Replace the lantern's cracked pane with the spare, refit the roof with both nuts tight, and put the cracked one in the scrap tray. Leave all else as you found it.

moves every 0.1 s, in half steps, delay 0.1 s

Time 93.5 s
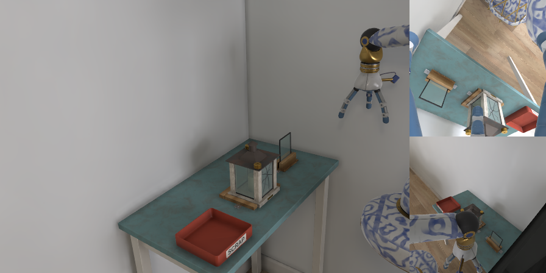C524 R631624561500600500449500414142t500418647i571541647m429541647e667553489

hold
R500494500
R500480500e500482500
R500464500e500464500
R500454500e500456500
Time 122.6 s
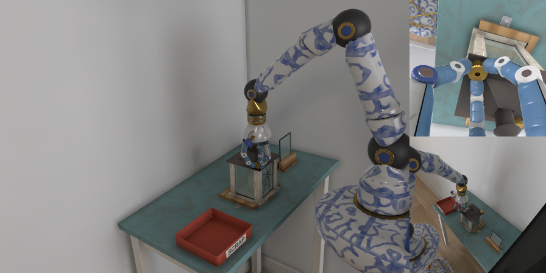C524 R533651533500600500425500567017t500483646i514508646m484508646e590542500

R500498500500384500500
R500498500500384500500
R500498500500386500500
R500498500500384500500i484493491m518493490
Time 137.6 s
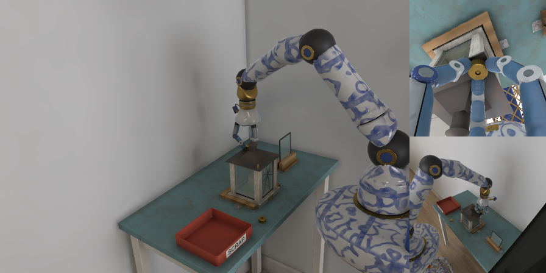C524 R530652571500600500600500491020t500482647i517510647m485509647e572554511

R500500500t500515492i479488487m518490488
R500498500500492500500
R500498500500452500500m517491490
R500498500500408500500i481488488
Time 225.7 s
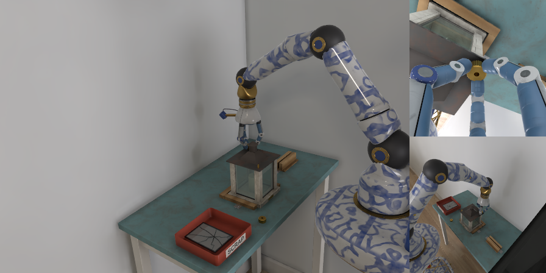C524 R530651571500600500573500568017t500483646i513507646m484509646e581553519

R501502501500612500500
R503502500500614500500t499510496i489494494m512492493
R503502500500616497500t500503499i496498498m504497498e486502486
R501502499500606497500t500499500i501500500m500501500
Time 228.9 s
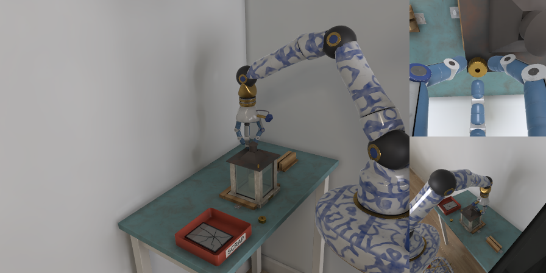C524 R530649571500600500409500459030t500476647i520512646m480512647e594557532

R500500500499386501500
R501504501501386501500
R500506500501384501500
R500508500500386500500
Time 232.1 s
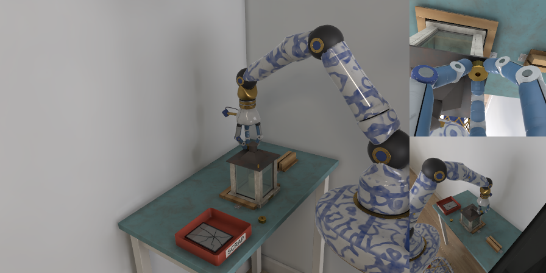C524 R530652571500600500595500530017t500484646i515508646m485509647e578553516

R501500499500614500500t500506498i490497496m509495496
R501500499499616499500t500501500i499500500m501500500
R500500497499590499500t500499500i501501500m499501500
R500502497501540499500t500499500i501501500m498501500
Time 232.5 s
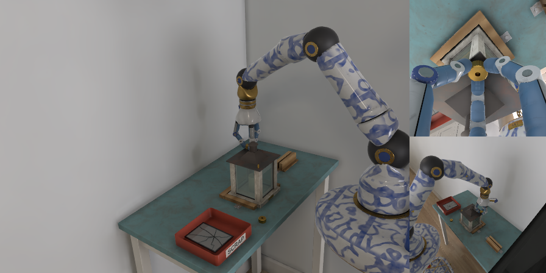C524 R530651571500600500589500455019t500483647i516508647m485509647e575553513

R501502499500510500500t500498499i501502499
R500500500500500500500t500498499i501501499m497501500
Rt500495499i503503499m495502499
Ri503502500
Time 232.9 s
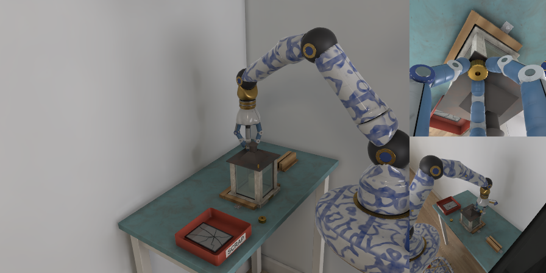C524 R530652571500600500579500439024t500480646i518510646m483510647e574554512

R500496500500470500500t500497501m497501500
R500492500500422500500m499501500
R500490500500394500500e524496518
R500492500500386503500
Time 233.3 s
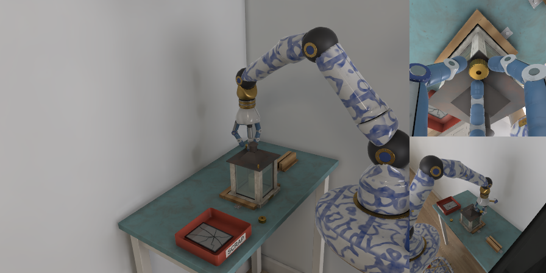C524 R530651571500600500597500474031t500476647i520512646m480511647e576553514

R501494501500386503500
R500498500500386500500
R500500500500386500500
R500500500499386501500
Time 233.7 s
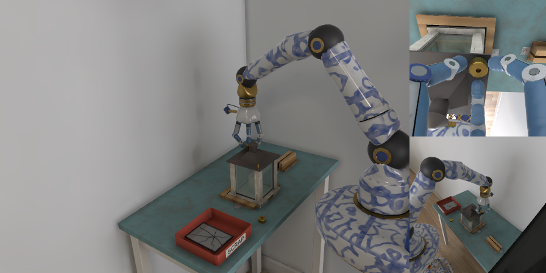C524 R530650571500600500587500548031t500476647i520512646m480512646e580553517

R500498500499386501500
R500500500500384500500
R500500500500386500500
R501500501499386501500e523504522
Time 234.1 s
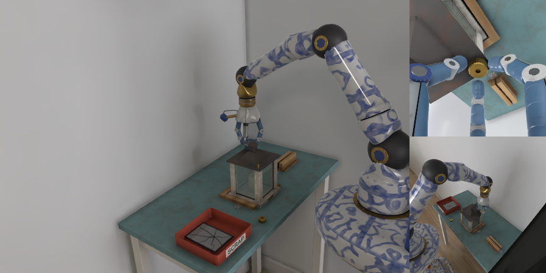C524 R530650571500600500518500598031t500476647i520512646m480512646e583553520

R501500501499386501500
R501500501499384501500
R500498500500384500500
R500498500501386501500
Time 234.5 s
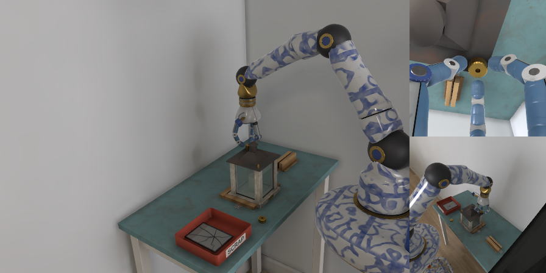C524 R530650571500600500436500576031t500476647i520512646m480512646e588554525

R500500500500386503500
R500500500500386500500e523510525
R500500500500386500500
R500500500500386500500
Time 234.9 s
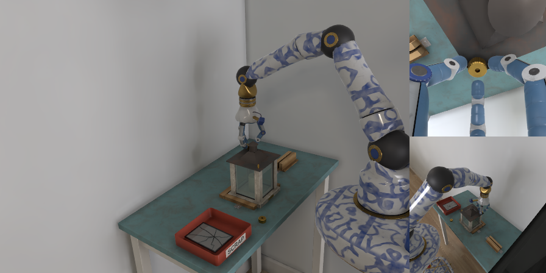C524 R530650571500600500400500499031t500476647i520512646m480512646e592556529

R500500500500386500500
R500500500500386500500
R500500500499386501500
R501504501500384503500
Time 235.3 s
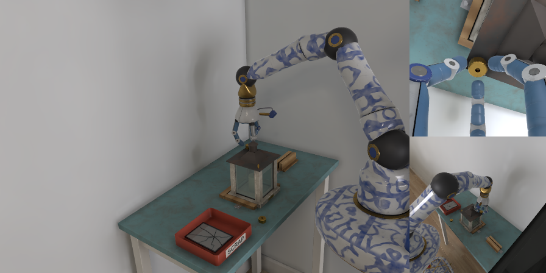C524 R530650571500600500437500423031t500476647i520512646m480512646e596558534

R503506500501384501500e523522528
R501508499500386500500t500501500
R500508500500386500500t500506500i496498500m504497500
R500504500501388501500
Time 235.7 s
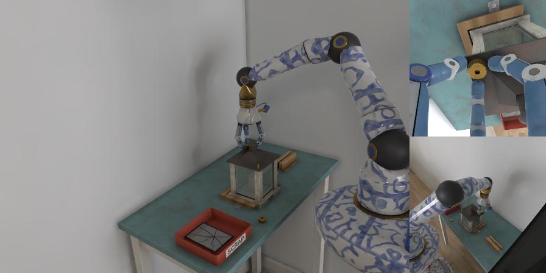C524 R530651571500600500520500402031t500476647i520512646m480512646e600563540

R500500500500448500500t500506500
R500500500500540500500t500506500i496498500m504498500
R499500499500598500500t500501499i496498500m501500500
R501500499500614500500i499499500e484480479
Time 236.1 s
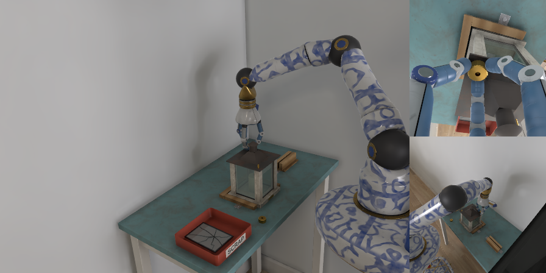C524 R530652571500600500549500413021t500483647i516510646m483510647e601565542

R501500499500616500500t500507497i494497497m506496497
R500500500499616499500t500513495i489494494m512492494
R499498499499616499500t500516493i485492491m517489490
R499498499500614500500
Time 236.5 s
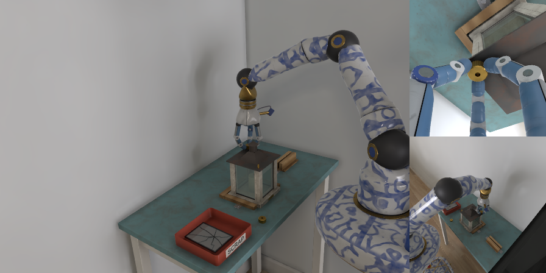C524 R530652571500600500455500411018t500484647i515508646m485510646e596559535

R499498499500616500500i484493492
R499498499499616499500t500513494
R500498500499616499500m515489491e484490482
R500498500501616499500
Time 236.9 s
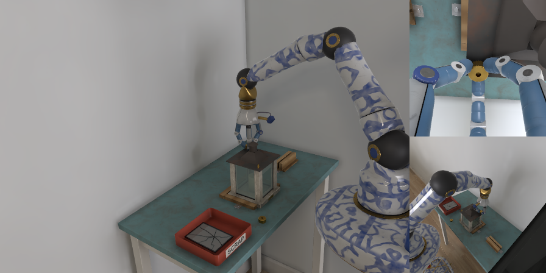C524 R530652571500600500402500478017t500484647i515508646m485509646e592556530

R500498500501614499500
R499498499500614500500
R500500500500614500500
R500500500499614499500
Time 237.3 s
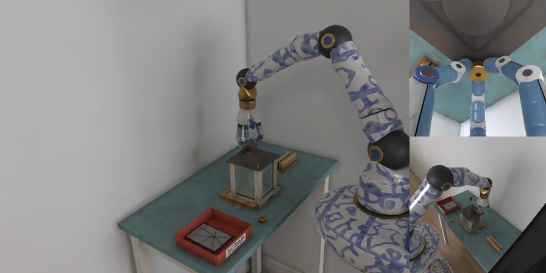C524 R530652571500600500415500553017t500484647i515508646m485509646e589555527

R500498500499616499500
R500498500501614499500i484494491e487496485
R500500500501614499500
R500500500500614500500
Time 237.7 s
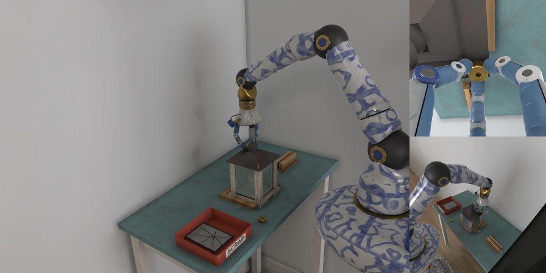C524 R530652571500600500497500600017t500484647i515508646m485509646e584554522

R501498501500614500500
R503498500501614499500
R501500499501614499500
R501500499500616500500
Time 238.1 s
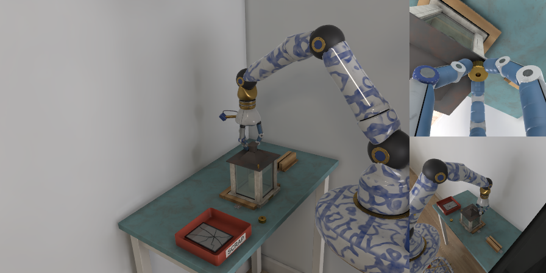C524 R530652571500600500567500574017t500484647i515508646m485509646e580553519

R501500499499614499500
R501500499499616499500t500512494i484494492m514490492
R501500499501614499500t500506498i492497497m507495497
R501500499500614497500t500499500i500500501m501500500e486502486
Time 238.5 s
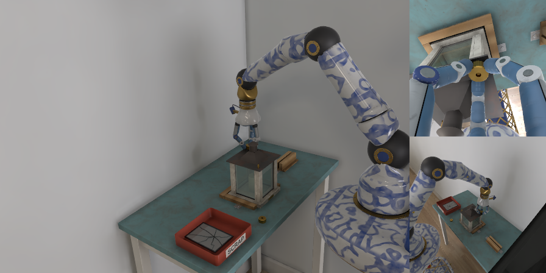C524 R530652571499600500600501495017t500484647i515508646m485509646e576553515

R500500497499584499500i501501500m499501500
R500500497500536500500t500499500i501501500m498501500
Rt500498499i501502499
Rt500497499i502502499m497501499
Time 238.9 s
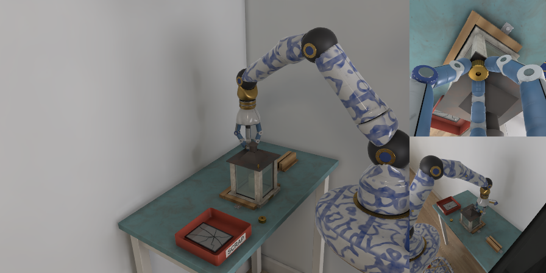C524 R530652571499600500580500439021t500482647i518509647m484510646e574554512

R500500500t500494499i503503499m497501500
Rt500495500i503503500m497501500
R500498500500490500500i502502501
R500494500500448500500t500500501i500500501
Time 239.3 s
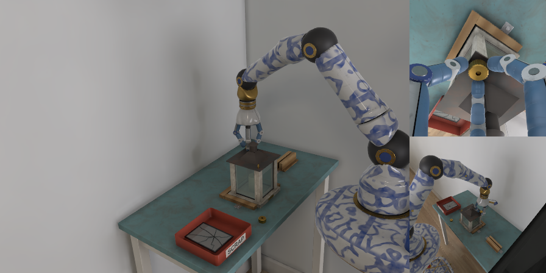C524 R530652571500600500580500440029t500477646i520511646m481511646e574554512

R501490501500404500500
R503492500500388500500
R500494500501386501500
R500496500500384500500
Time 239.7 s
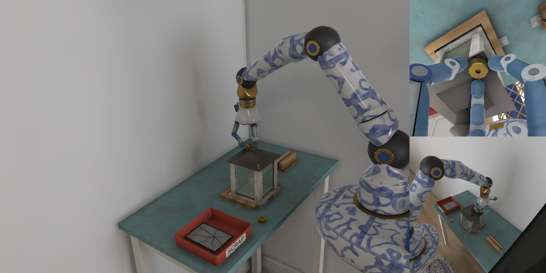C524 R530650571500600500600500495030t500477647i520512647m480511646e577553514

R500498500499386501500
R500500500499386501500
R501500501500384500500
R500500500500386500500e522502521
